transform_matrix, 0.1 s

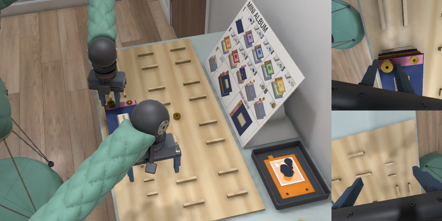R 503 -620 132, 0 0 -100, -99 17 0, 110. L 489 -266 71, 0 0 -100, 85 -52 0, 36. Camera 290 -1255 1065, 25 64 -72, 92 -39 -2
right matrix: -0.168 -0.986 0.000 0.503 -0.986 0.168 0.003 -0.620 -0.003 0.001 -1.000 0.132; gripper: 0.110
left matrix: 0.521 0.854 -0.001 0.489 0.854 -0.521 0.002 -0.266 0.001 -0.001 -1.000 0.071; gripper: 0.036

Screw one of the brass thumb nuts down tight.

left matrix: 0.510 0.860 -0.002 0.490 0.860 -0.510 0.002 -0.266 0.000 -0.003 -1.000 0.070
